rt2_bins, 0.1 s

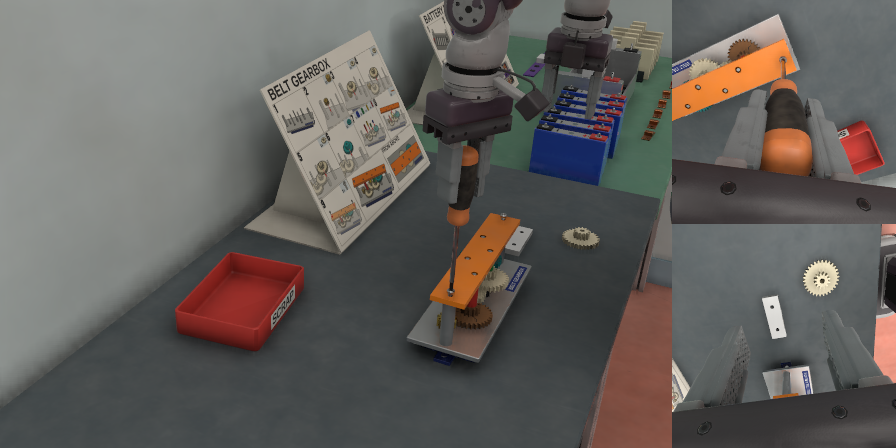R 346 -277 1081, 1 0 -100, -100 0 -1, 60. L 383 178 1114, 0 0 -100, 56 83 0, 30. Base. Camera 127 1055 1541, 38 -79 -47, -90 -45 2

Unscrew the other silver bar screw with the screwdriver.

0 128 128 128 128 128 128 91 128 128 128 128 128 171 199 128 128 128
